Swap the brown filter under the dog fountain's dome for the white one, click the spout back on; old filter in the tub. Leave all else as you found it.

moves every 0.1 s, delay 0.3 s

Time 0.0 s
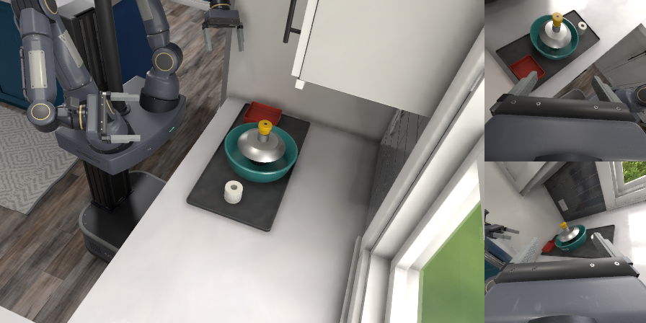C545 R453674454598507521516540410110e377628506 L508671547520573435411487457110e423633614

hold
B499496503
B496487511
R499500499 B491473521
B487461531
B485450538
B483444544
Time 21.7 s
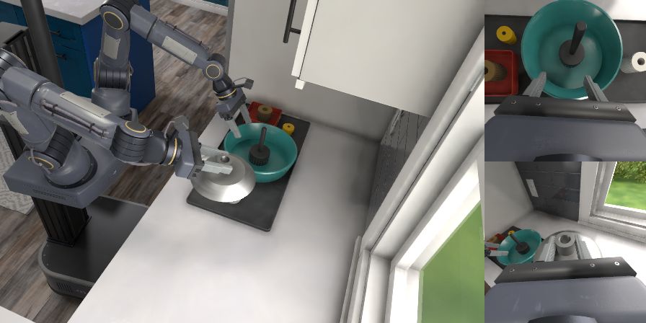C545 R514667412591537520521501402037e389629426 L526715493547586478458500409076e427634521

L484497448500506500500e488515472
L485497447500506499500e490517471
L488502449499506499500e496517475
L492508454499505500500
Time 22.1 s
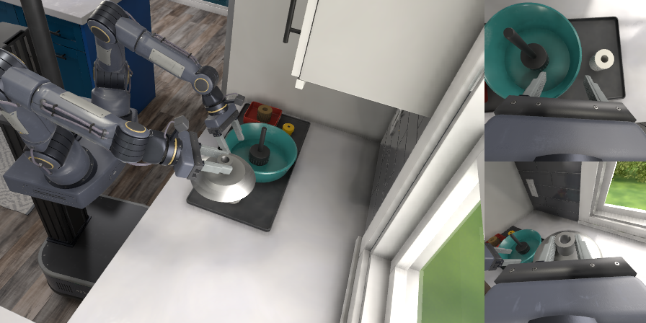C545 R514667412591537520521501402037e389629426 L519714470545586474450500413076e422639509

L497514468
L501516482499502500500
L502510493
L501503500
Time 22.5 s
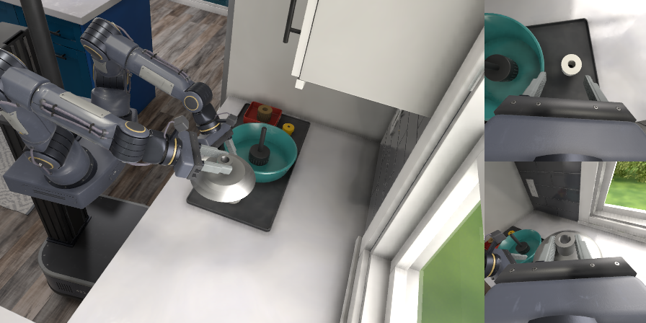C545 R514667412591537520521501402037e389629426 L516717451543585471444500417076e421647499

hold
hold
hold
hold
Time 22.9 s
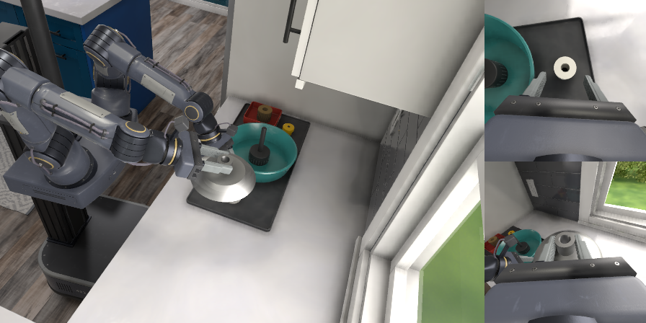C545 R514667412591537520521501402037e389629426 L517720449543585470443500418076e423648498

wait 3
L503506499
L508514496
L512522493
L513525492
L511521494
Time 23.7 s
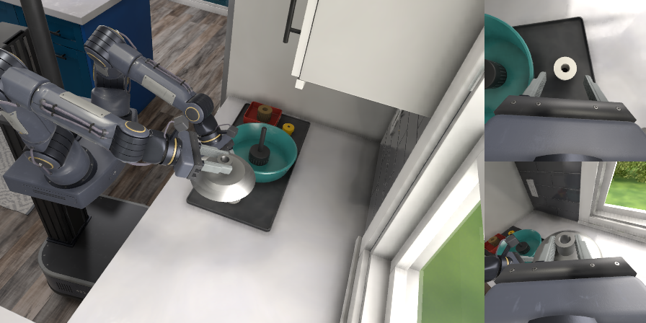C545 R514667412591537520521501402037e389629426 L518723448543585470443500418076e425650497

L508515496
L503507499
L500502500
hold
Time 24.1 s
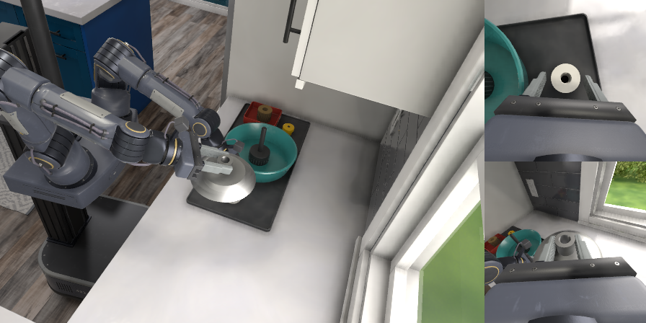C545 R514667412591537520521501402037e389629426 L523732445543585470443500418076e431656493

L499499501500500500473
hold
hold
hold
hold
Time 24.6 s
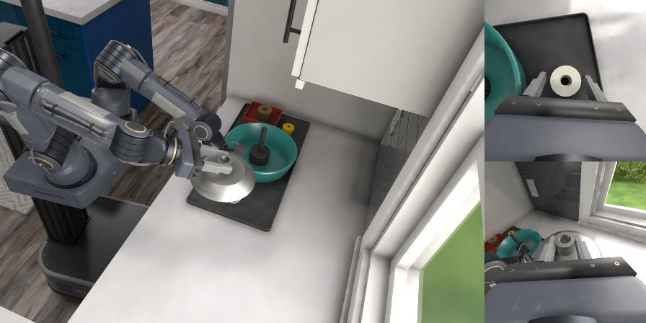C545 R514667412591537520521501402037e389629426 L523733444543585470443500418071e431656493

hold
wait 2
L500489502
L500476503
L501462505
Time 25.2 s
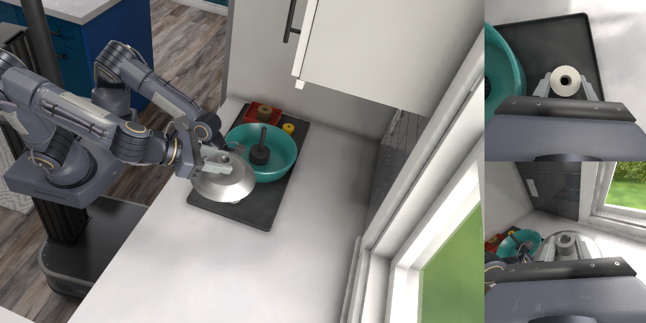C545 R514667412591537520521501402037e389629426 L523733444543585470443500418052e431656493

L502454508
L504451512500501500500
L507452517
L510454524500503500500
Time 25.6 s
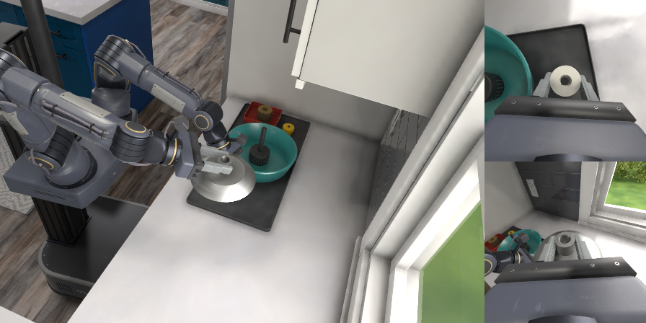C545 R514667412591537520521501402037e389629426 L524719446543585470443500418052e429652497

L513460529500504500500
L516468535500504500500
L518474540500505500500
L519481544500506499500
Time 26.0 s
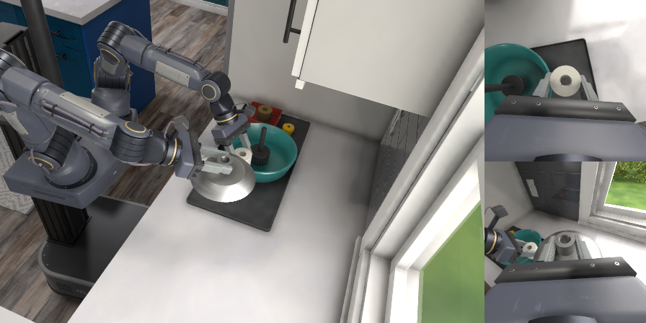C545 R514667412591537520521501402037e389629426 L529700455542585469440500420052e432645505

L520488546500506499500
L520495545500506500500
L519498542500505500500
L515501533500503500500e515501514
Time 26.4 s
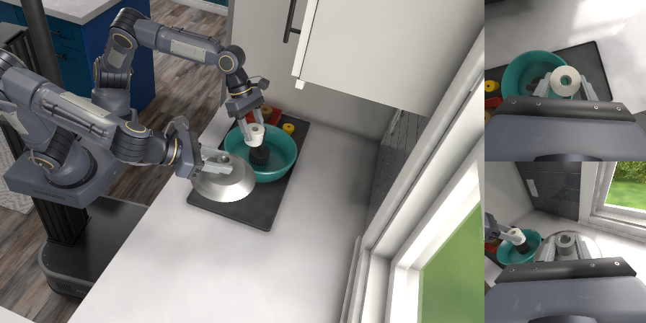C545 R514667412591537520521501402037e389629426 L537692473540585466434500425052e439641516

L509504523e510502507
L504503512500501500500e505502503
hold
hold
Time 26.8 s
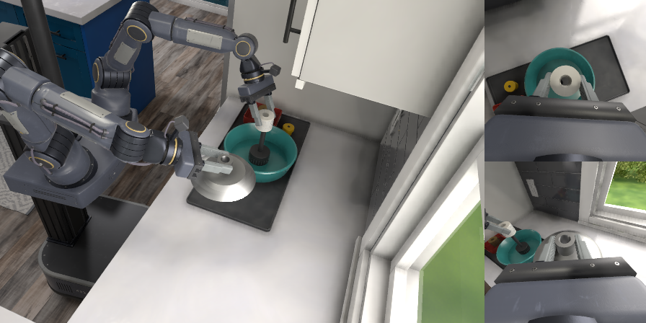C545 R514667412591537520521501402037e389629426 L544693486537585464430500429052e445640523

hold
hold
L499505500
L499510500
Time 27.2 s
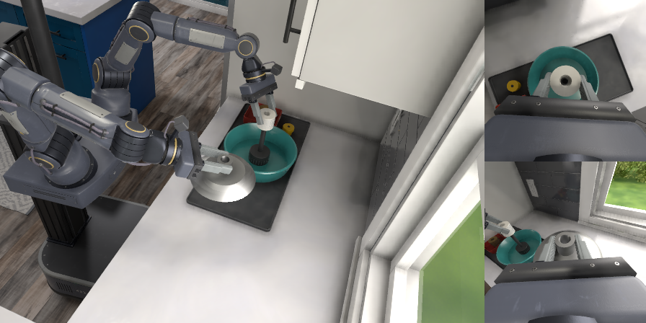C545 R514667412591537520521501402037e388629426 L544693487537585463430500429052e445640524

L499514501
L499515501
L499522501
L499528501
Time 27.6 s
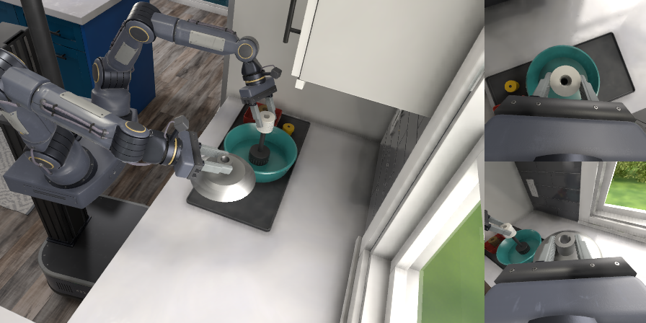C545 R514667412591537520521501402037e389629426 L544697487537585463430500429052e445641523

L499534502
L498535502
L499529501
L499523501
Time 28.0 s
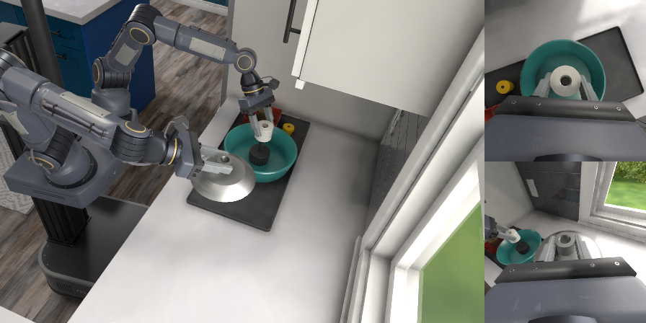C545 R514667412591537520521501402037e389629426 L544709487537585463430500429052e447642522

L499516501
L499512501500500500516
hold
hold
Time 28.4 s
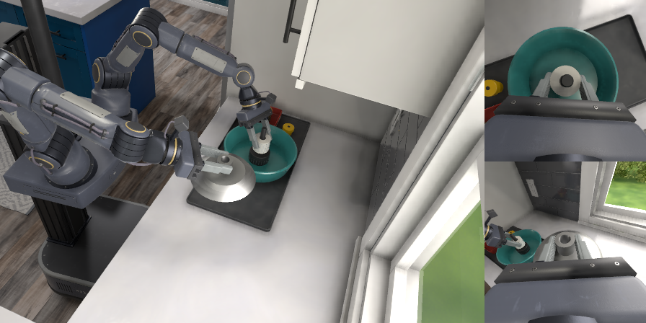C545 R514667412591537520521501402037e388629426 L544720487537585463430500429052e449644521

hold
hold
L499499501
hold
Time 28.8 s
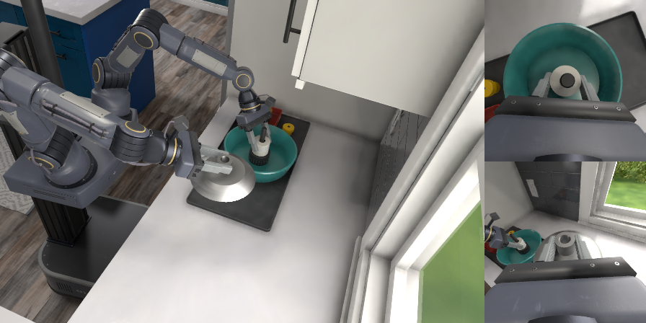C545 R514667412591537520521501402037e389629426 L544722487537585463430500429068e450644521

hold
R503501513499497500500 L495489506
R509505526499494500500 L490478510
R514508541500492500500 L484466516
R517510549500491500500 L482460520
R519512555500489500500 L490460529500497500500
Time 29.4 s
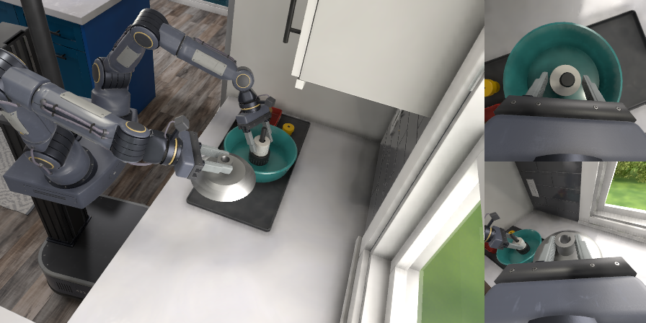C545 R516668415590538522524500403037e390630426 L543719488537585463430500429068e447642523

R519512554500489500500 L502470536500494500497
R519512553500489500500 L517484540500492500500
R519512553500489499500 L528497543500490500500e519508504
R519512553500489499500 L533503544500489500500
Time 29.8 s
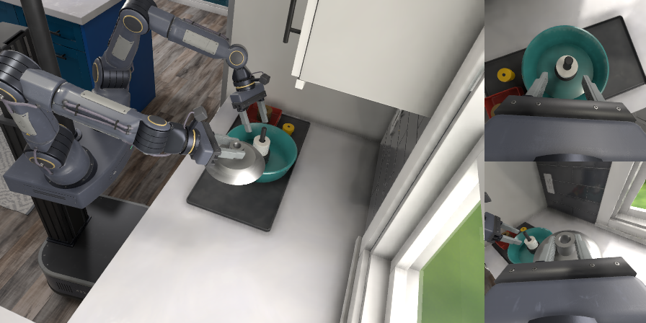C545 R524673436586538535538500407037e400631426 L538703498539585464432500427068e440635530

R519512554500488500500 L533506544500489500500
R518511554500489500500 L532512541500489500500
R518511554500489500500 L531520538500490500500
R517511551500489500500 L525531527500493500500
